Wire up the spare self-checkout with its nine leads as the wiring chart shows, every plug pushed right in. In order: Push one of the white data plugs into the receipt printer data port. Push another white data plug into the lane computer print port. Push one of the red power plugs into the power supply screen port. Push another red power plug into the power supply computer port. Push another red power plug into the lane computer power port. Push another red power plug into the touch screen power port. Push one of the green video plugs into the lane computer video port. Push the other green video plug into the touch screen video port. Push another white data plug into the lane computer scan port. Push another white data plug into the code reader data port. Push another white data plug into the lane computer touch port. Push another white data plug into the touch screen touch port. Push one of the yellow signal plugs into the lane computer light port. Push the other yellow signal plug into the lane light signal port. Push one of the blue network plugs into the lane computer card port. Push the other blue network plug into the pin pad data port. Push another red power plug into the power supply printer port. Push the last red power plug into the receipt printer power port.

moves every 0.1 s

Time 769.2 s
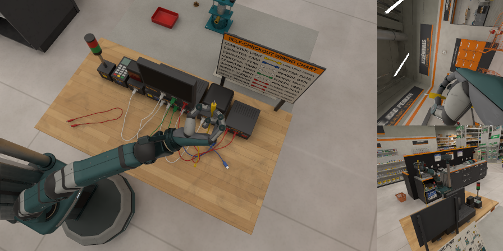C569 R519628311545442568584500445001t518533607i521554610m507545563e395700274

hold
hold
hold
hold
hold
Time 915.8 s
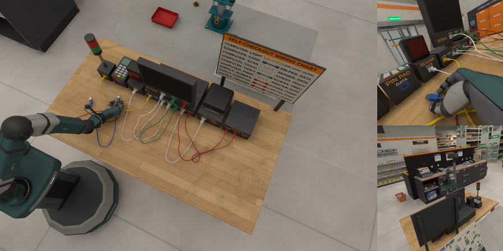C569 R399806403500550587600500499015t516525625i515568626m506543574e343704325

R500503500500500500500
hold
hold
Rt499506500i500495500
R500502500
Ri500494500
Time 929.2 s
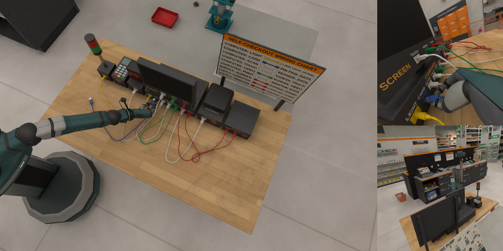C569 R451798395535548581588512455001t511536624i518559627m506545562e333737331

R500500499i499488496
hold
R500500500t504512497
R499500501
Rt503513496i502487495
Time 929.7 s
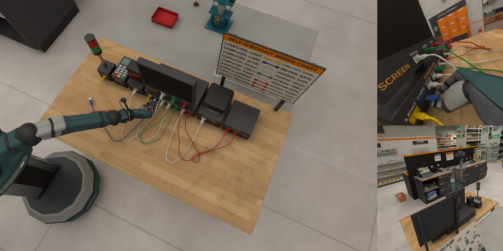C569 R451798395535548580588512455002t513534625i516559626m506545562e333737331

R501499500502501501500t503514496i503486495
R503499499504503503500
R504500498504503503500
R503500498504503503500i501486495
R503500500
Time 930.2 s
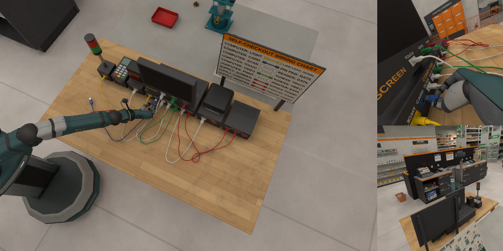C569 R453798394536545582586519452002t514534625i516559626m506545562e333738330

R502500502
R503500503
R503499502
R501500502
R499500503t503517494i503483494
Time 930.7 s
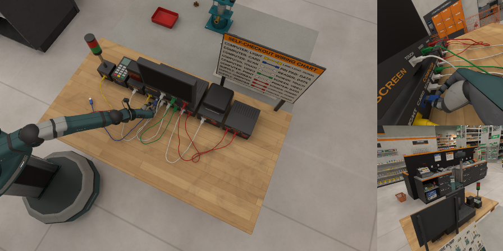C569 R454798395536545582586519452002t513534625i516559626m506545562e334740331

R498500503t503519493i503481493
R498500503500499499500t504522492i504479492
R500500503t504524491i504476490
R501500504500500500500t504526490i504474489
Rt504526490i502473488
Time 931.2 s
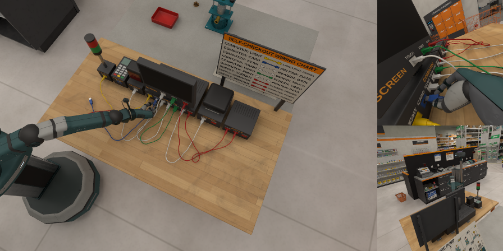C569 R454798395536545582586519452000t512536624i520559626m506545562e334740331

R500501506
hold
hold
hold
R498500502t507524491i503475489
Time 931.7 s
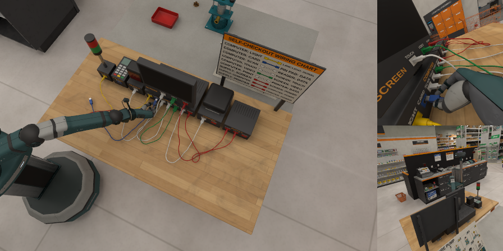C569 R454798395536544582586519452001t510536624i517559626m506545562e334741331

R496500499
R496500497t507523491i503477490
R497500494t506520493i502480492
R498499495t506513496i502486495
R499499498500500500500t505512497i502488496
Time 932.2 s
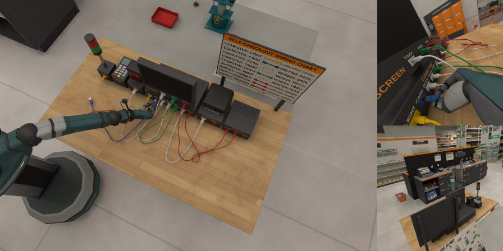C569 R452798394536545582586518452002t512535625i516559626m506545562e333737330

hold
Rt503512497
hold
hold
R500499501499499498500t503514496i502486496
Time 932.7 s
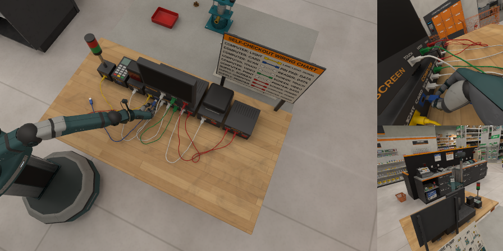C569 R452798394536545582586518452003t513534625i516559626m506545562e333737330

R500498502497498496500t503515495
R499497502496497496500
R499497502496497496500
R500498503i503485495
R501499503
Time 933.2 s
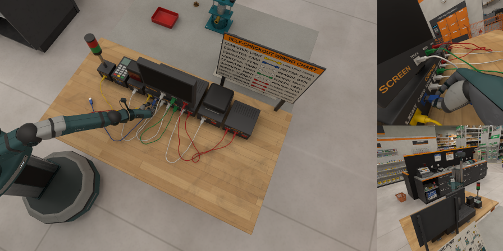C569 R452797395536547581588511455002t514535625i516560627m506545562e333737331

R503500503
R503500502
R501500502
R499499502
R497499502500499499500
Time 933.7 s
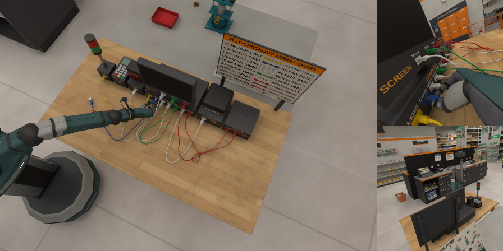C569 R453797396536547581589511455002t514535625i517559627m506545562e333739331

R498499502
hold
R501500502
Rt503517495i502482494
R500501503t503519494i502480493
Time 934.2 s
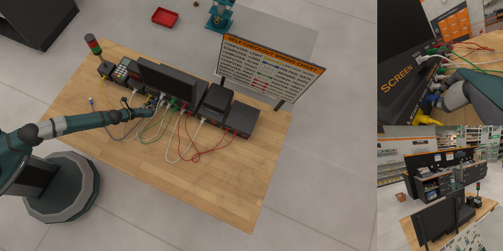C569 R453797396536547581589510455002t513535625i516559627m506545562e333739331

Rt504521493i503478491
Rt504523491i504475489
R500500502t504526490i504473488
Rt504527489i502472487
R499500503
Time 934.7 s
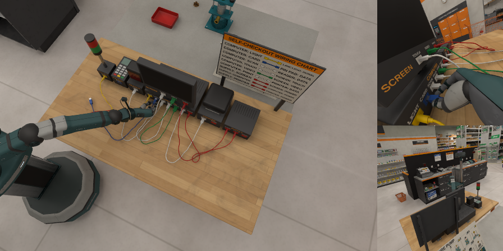C569 R453797396536547581589510455001t513536625i517559627m506545562e333740331

hold
R499500502
Rt505528489
Ri504471487
R499501502
hold
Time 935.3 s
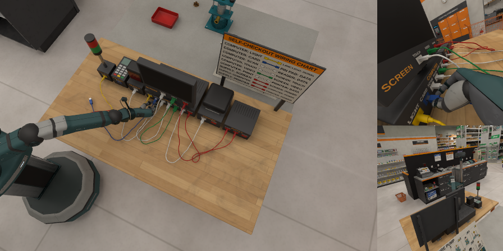C569 R453798396536547581589510455001t513536625i515559627m506545562e333740331

R499502503
R500502505
R500501506
R500501507
R501502508500499500500
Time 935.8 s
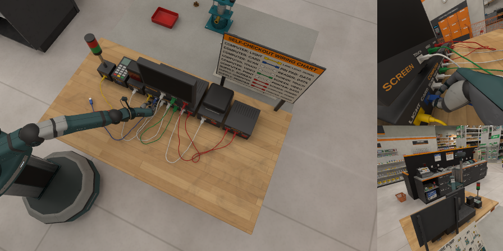C569 R453798397535546581589510456001t512536625i515559627m506545562e334741332

R501503509
R500502509
hold
R500502508
R500502508
Rt507532486i507467484m500500501
R500503510500499500500t509541478i509458475
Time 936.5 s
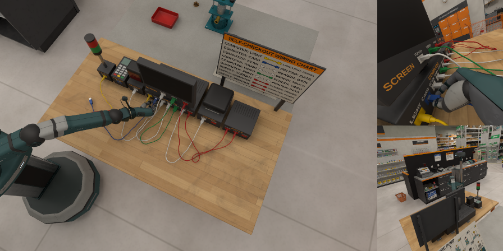C569 R453798398535546581589510456001t512536625i515559627m506545562e334742332

R501503512t509542477i510457474
R501503513t509542476
R501503513
hold
hold
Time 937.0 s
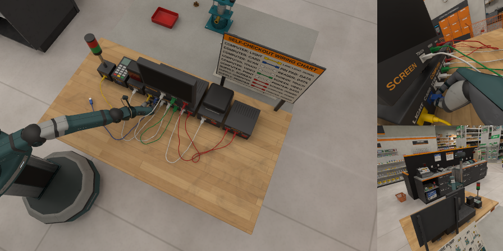C569 R454798399535546582589510456000t510539624i515561627m507545563e334744332

hold
R500503508
hold
R500503506
R500502504
R500501503
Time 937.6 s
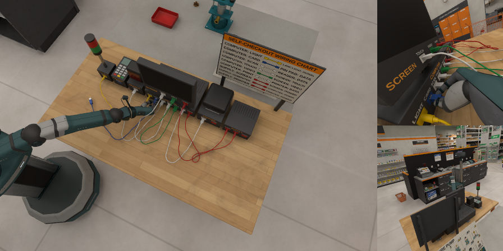C569 R454798399535546581589510456000t510539624i515561627m507545563e334744332

R499501503
R499501504
hold
R499501505
R499502507
R499503508
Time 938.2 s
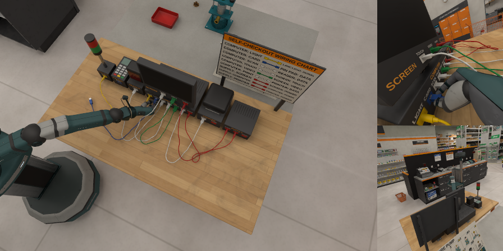C569 R454798399535546581589510456000t510539624i515561627m507545563e334743332

R499504509
R499504510
R499503511
R499503512499498500500
R499502512
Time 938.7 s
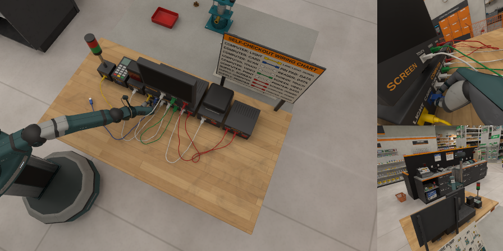C569 R454798400534547582589510456000t509540623i515562627m507545563e334744333

R500502511500499500500
R501503511
R501504511
R501505511
R500506511
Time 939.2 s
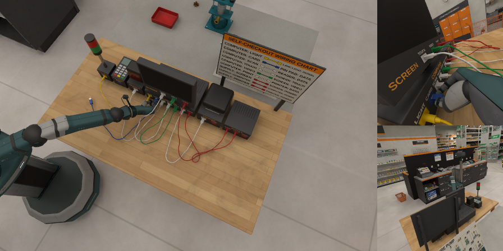C569 R454797400534547582589510456000t508540623i515562627m507545563e334746333

R499506511
hold
R499504511
R500504510
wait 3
R500502506t506521492i505474490
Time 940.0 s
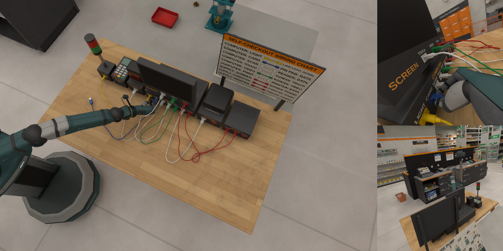C569 R454798400534547582589510456000t508540623i515562627m507545563e334746333

R500501503500500500500t500501500i500499500
R500501503t500498500i500502500
Rt500497500i499504500
Rt503490500i500507499m500500502
R499501500t505490501i500504498m500501504
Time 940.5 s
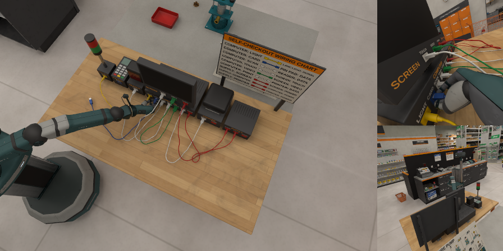C569 R454798401534547582590510457005t508536623i514567627m507545564e334745333

R497500492t505492501i500501498m500500505
R496501486500501500500t504497501i500497499m500497506
R495501483500502500500m500498506
R494502485t502500500
Ri500498500m500501503
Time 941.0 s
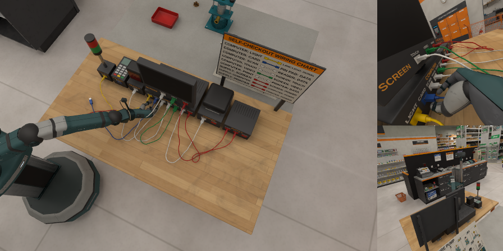C569 R452798395536547581589510455011t514528624i515567625m507543572e333738331

R498500497
Rm500500502
hold
hold
R501500503
R503500506
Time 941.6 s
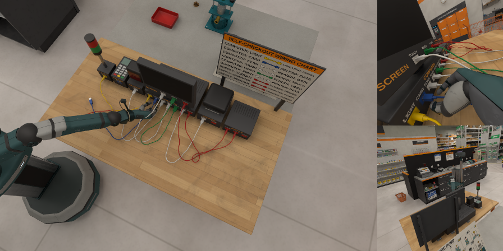C569 R452798394536547581588510455011t515528624i515566625m507543574e333738331

R504500507
R503499506500499500500
R501499504
hold
R500500500
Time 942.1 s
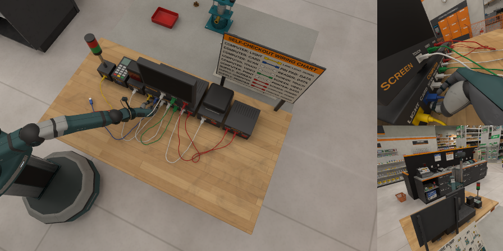C569 R453798397535547581589510455011t515528624i515566625m507543574e334741331

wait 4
Rt500504500i500495500
hold
Rt500504500i501494500
Rt500504500i500499500
Rt500504500
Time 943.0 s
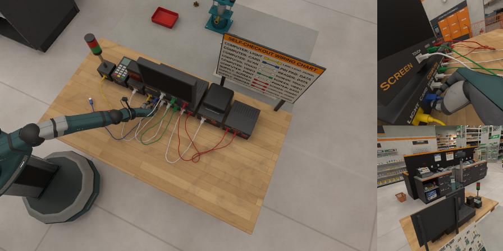C569 R453798397535547581589510455004t515533624i515561626m507543574e334741331

Rt500504500
Rt501507498i502489497m499500499
Rt503522491i505474490m500500497
Rt505535481i508461479
Rt506538479i509460477m500500497
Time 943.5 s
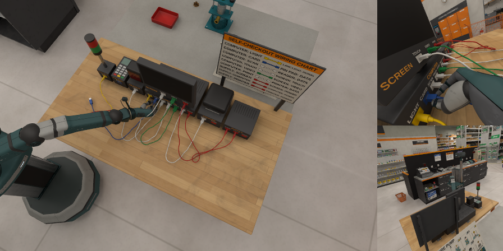C569 R453798397535547581589510455000t515536624i516559625m507543572e334741331

Rt505538479m500500497
Rm500500497
Rt506538479i509460476m500500497
Rt506538479m500500497
hold
Rm500500497
hold
R500500501
